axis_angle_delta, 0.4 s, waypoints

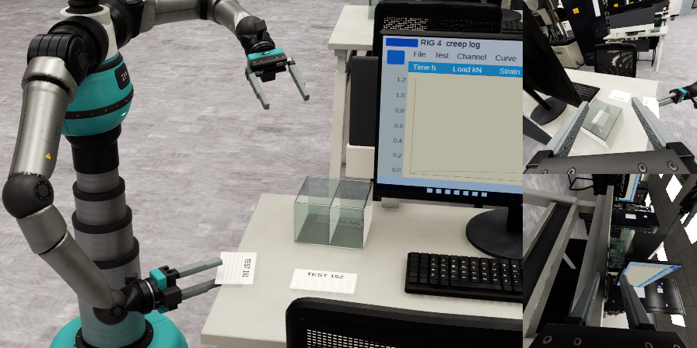R 332 -231 8, 74 68 0, 0 -1 100, 36. L 429 45 287, 48 -77 -43, -87 -49 -9, 80. Camera 728 -1702 927, -18 89 -42, 98 19 -2

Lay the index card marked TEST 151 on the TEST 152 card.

right position: 0.4 0.3 0.0; rotation: 0.85 -0.30 0.44 0.3
left position: 0.0 0.0 0.0
